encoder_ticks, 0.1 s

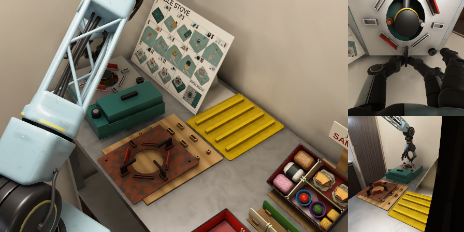R joints -7 58 41 79 -29 48 -108, 747 469 136, 0 24 -97, -92 38 10, 0, tips 0 -13 175, 30 94 176, 0 10 178, -30 94 177. Torso joints 588. Camera -116 -457 969, 61 41 -68, 56 -83 1
1969,2702,2509,2943,1715,2589,822,0,0,-13,175,30,94,176,0,10,178,-30,94,177,588

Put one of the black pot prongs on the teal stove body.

1971,2704,2511,2945,1716,2587,820,0,0,-2,171,30,94,176,0,-8,170,-30,94,177,588
